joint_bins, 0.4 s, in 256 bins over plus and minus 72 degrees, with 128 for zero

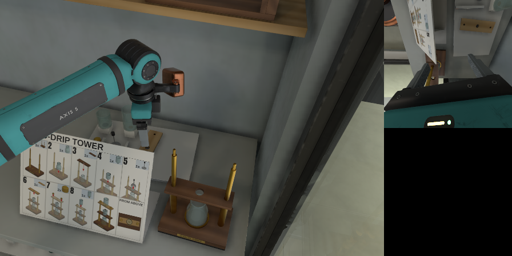R joints 26 4 80 1 92 43, 643 -281 1101, 6 0 -100, 94 35 6, 92. Camera 96 -566 1691, 70 19 -69, 31 -95 5

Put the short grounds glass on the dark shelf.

115 127 135 131 111 111 214
